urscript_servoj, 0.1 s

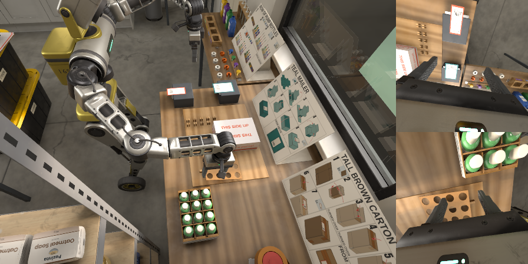R joints 70 50 -72 58 -109 94 90, 508 -455 108, -12 -14 -98, -99 -11 13, 73. L joints 104 28 -90 92 -77 96 -116, 455 97 294, 0 0 -100, 0 100 0, 110. Torso joints 446. Base. Camera 388 -794 948, 7 54 -84, 100 -7 4
servoj([1.2301, 0.8762, -1.2523, 1.0147, -1.9044, 1.6339, 1.5641]) # right
rq_move(86) # right
servoj([1.8192, 0.4926, -1.5707, 1.6014, -1.3489, 1.6808, -2.0192]) # left
rq_move(0) # left
set_torso([0.446])
set_base([0.000, 0.000, 0.0000])

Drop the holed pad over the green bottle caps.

servoj([1.2421, 0.7188, -1.2343, 0.8246, -1.8636, 1.6441, 1.5816]) # right
rq_move(75) # right
servoj([1.8193, 0.4925, -1.5703, 1.6021, -1.3482, 1.6808, -2.0182]) # left
set_base([0.000, 0.000, -0.0002])
